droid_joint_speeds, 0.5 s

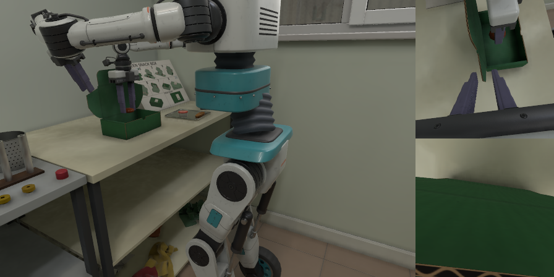R joints 84 2 -92 57 86 -85 56, 542 5 878, 0 0 -100, 0 -100 0, 45. L joints 81 34 -69 65 100 -86 -61, 592 156 987, 3 -47 -88, -100 0 -3, 30. Torso joints 374. Base. Camera -336 837 1143, 47 -82 -33, -87 -50 -1

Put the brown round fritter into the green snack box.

[-0.20, -0.09, -0.15, -0.21, -0.06, 0.25, -0.08, 0.65, 0.00, 0.00, 0.00, 0.00, 0.00, 0.00, 0.00, 0.77, 0.000, 0.000, 0.000, 0.000]
